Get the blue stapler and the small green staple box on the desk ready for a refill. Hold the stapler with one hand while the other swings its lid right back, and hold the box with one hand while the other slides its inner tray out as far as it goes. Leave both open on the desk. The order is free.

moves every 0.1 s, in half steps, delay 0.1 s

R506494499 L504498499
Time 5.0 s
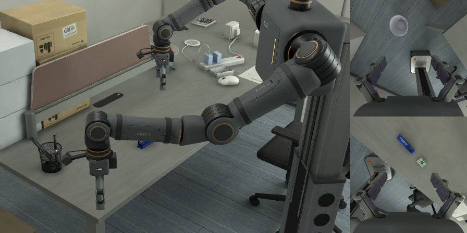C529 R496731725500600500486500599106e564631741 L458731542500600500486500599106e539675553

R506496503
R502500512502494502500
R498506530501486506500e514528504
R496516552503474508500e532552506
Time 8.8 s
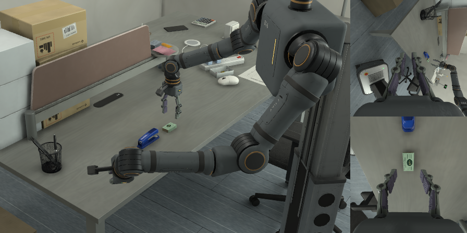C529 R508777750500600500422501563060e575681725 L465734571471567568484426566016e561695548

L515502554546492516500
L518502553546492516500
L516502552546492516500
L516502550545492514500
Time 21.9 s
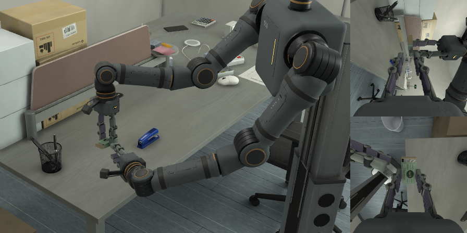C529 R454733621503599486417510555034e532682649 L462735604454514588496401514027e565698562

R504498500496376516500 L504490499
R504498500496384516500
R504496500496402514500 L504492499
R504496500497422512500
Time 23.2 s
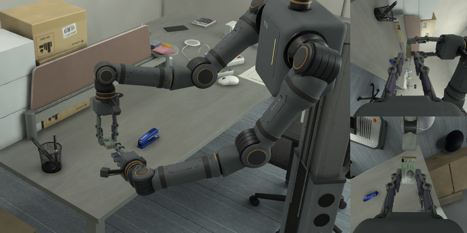C529 R454733621503599486411497455034e531681649 L463734604455514588497401514027e566699562

L489502525500500502500
L489502527
L491502523
L494500517
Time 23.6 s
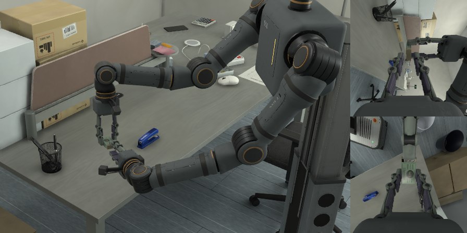C529 R454733621503599486411497455034e531681649 L461735608455514588497401514027e563697563

hold
hold
L502498502
L502498500500500500484
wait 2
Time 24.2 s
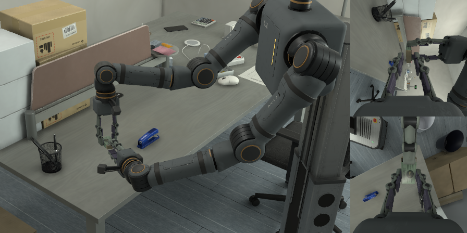C529 R454733621503599486411497455034e532681649 L460735610454514588497401514027e562696564

hold
hold
hold
hold
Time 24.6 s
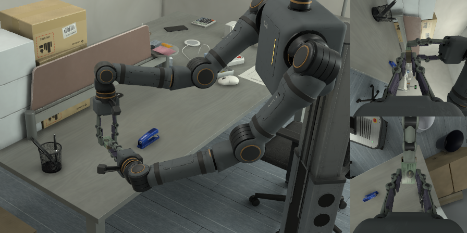C529 R454733621503599486411496455034e532681649 L460735610454514588497401514013e562696564

L504496500500500500497
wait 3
L504496497
L507496491
L513494479
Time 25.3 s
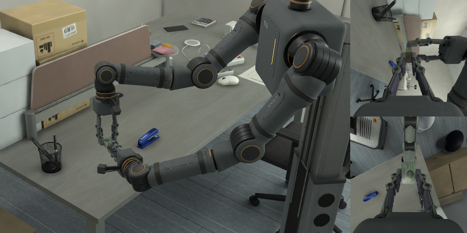C529 R454733621503599486411497455034e532681649 L460735610454514588497401514013e562696564

L518492472
L522492466
L522492466
L520492472
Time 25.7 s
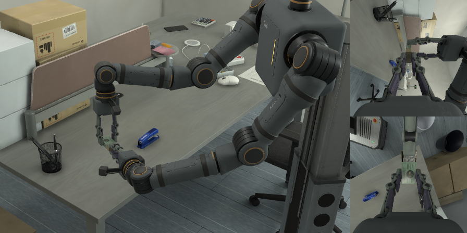C529 R454733621503599486411497455034e531681649 L462734606454514588497401514013e564698563

L515494478
L510494487
L507496491
hold
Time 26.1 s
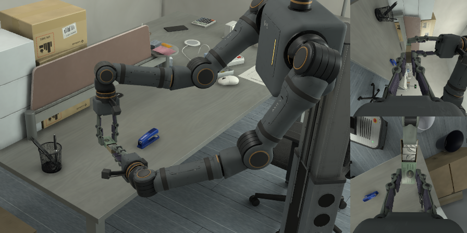C529 R454733621503599486411497454034e531681649 L464734602454514588497401514013e567699561

L504496499502500500515
hold
hold
hold
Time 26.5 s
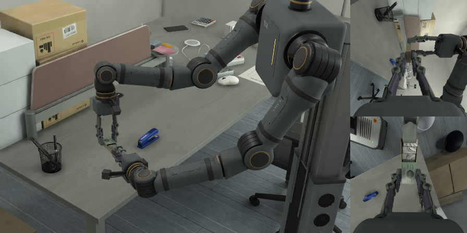C529 R454733621503599486411497454034e531681649 L464733601454513588497401514018e567699560

L502498498
L505496495
L510496487
L515494478
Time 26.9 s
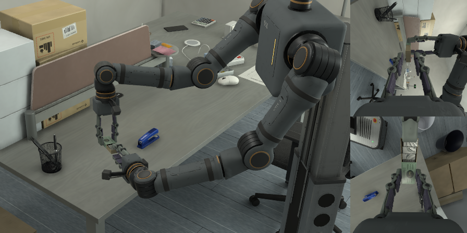C529 R454733621503599486411497455034e531681649 L464733601454513588497401513028e567699560

L518494472
L518492472
L517494476
hold
